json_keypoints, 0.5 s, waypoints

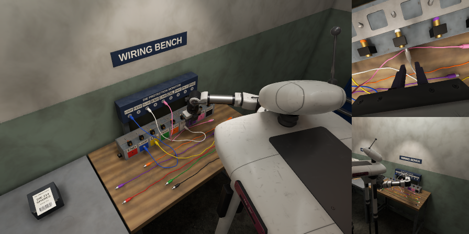R 740 106 954, 17 6 -98, 34 -94 0, 24. Base. Camera -212 439 1872, 73 -19 -65, -26 -97 -1
{"arm": {"points": [719.3, 98.0, 1072.1, 732.5, 126.5, 954.1, 747.5, 84.8, 954.1]}, "base": [0.0, 0.0, 0.000]}

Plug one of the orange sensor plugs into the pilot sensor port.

{"arm": {"points": [689.0, 30.1, 1140.9, 713.2, 48.2, 1022.6, 705.3, 4.6, 1022.7]}, "base": [0.1, 0.1, 0.000]}
